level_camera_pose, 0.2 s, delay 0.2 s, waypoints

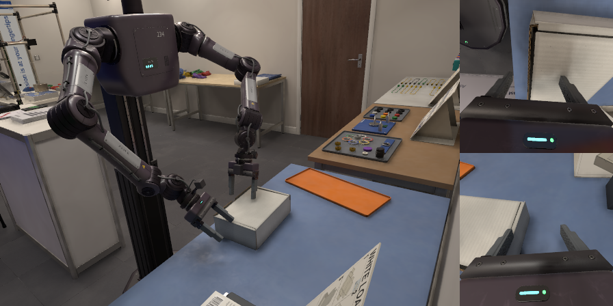R -59 584 811, 75 61 -26, -34 2 -94, 90. L 4 589 1024, -11 95 -31, 82 -9 -57, 89. Base. Camera 675, -3 38 93, 100 7 0
R485646453575561474466502406090 L501647506489595469582491443089 B500500500

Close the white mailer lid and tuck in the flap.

R485640451574562473466500406050 L502640506489595470582491443088 B501500500
